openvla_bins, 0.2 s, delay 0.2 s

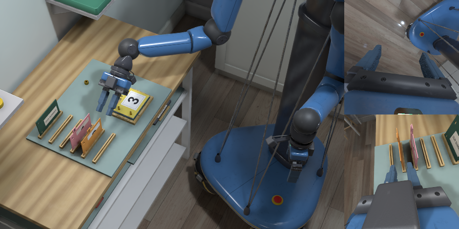R -229 -14 1944, -37 93 1, -89 -36 29, 28. L 374 159 1793, -2 63 78, 11 -77 63, 94. Base. Camera 1607, 0 -62 -78

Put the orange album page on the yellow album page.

122 144 128 128 128 128 75 128 128 128 128 128 128 255 128 128 128
